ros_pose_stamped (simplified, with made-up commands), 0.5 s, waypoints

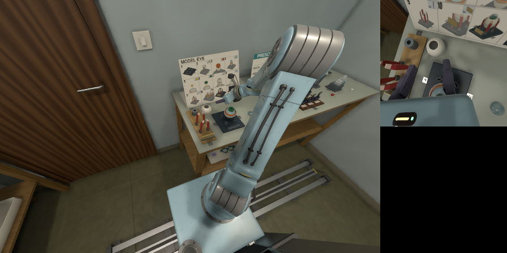R 508 -235 133, 65 33 -69, 45 -90 0, 55. Base. Camera 12 158 601, 59 -22 -78, -35 -94 0
pose: {position: {x: 0.5075, y: -0.2352, z: 0.1326}, orientation: {x: -0.895, y: -0.209, z: -0.384, w: 0.092}}
gripper: {position: 0.0551}
base: {forward: 0.0000, left: 0.0000, turn_left: 0.000}

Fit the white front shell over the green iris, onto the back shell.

pose: {position: {x: 0.5888, y: -0.2012, z: 0.0653}, orientation: {x: -0.834, y: -0.382, z: -0.361, w: 0.168}}
gripper: {position: 0.0720}
base: {forward: 0.0001, left: -0.0002, turn_left: 0.000}
